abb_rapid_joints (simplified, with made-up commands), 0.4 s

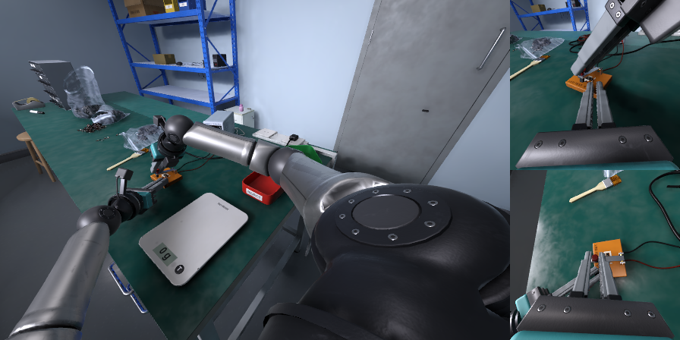R joints 57 48 -47 86 53 -63 -138, 610 -263 60, 69 11 -72, -13 -95 -27, 13. L joints 49 -15 -38 45 63 -28 134, 583 -254 25, 52 -80 -28, -84 -54 -1, 5. Torso joints 71. Camera 62 -70 389, 50 -66 -57, -80 -61 0
T_ROB_R: MoveAbsJ [57.1,48.0,-46.7,85.8,53.2,-62.8,-137.8], v10, fine, tool0;
T_ROB_R: g_MoveTo 13.0;
T_ROB_L: MoveAbsJ [49.4,-15.4,-37.6,45.3,62.8,-28.1,133.7], v10, fine, tool0;
T_ROB_L: g_MoveTo 5.5;
Set_torso [71.1];

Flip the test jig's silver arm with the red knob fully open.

T_ROB_R: MoveAbsJ [56.5,47.5,-43.0,85.3,53.1,-65.3,-123.8], v40, fine, tool0;
T_ROB_R: g_MoveTo 9.3;
T_ROB_L: MoveAbsJ [49.5,-15.5,-37.9,43.6,62.5,-28.7,133.7], v30, fine, tool0;
T_ROB_L: g_MoveTo 7.7;
